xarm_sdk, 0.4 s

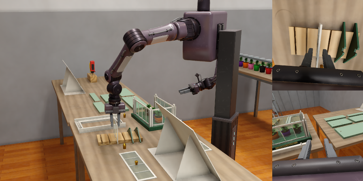R 294 -276 140, 78 56 -26, 59 -81 0, 34. L 392 411 97, 0 0 -100, -72 -69 0, 26. Base. Camera -582 1760 732, 51 -82 -26, -85 -52 -1
right.set_servo_cartesian([293.7, -276.0, 140.1, 179.2, -74.7, 36.6])
right.set_gripper_position(264)
left.set_servo_cartesian([391.9, 410.5, 97.4, 180.0, 0.0, -46.2])
left.set_gripper_position(201)
base.move(0.0, 0.0, 0.0)

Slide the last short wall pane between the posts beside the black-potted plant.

right.set_servo_cartesian([293.9, -275.9, 140.1, 179.4, -74.7, 36.4])
left.set_servo_cartesian([392.0, 410.1, 98.1, 180.0, -0.1, -46.2])
left.set_gripper_position(3)
base.move(-0.1, 0.1, 0.0)
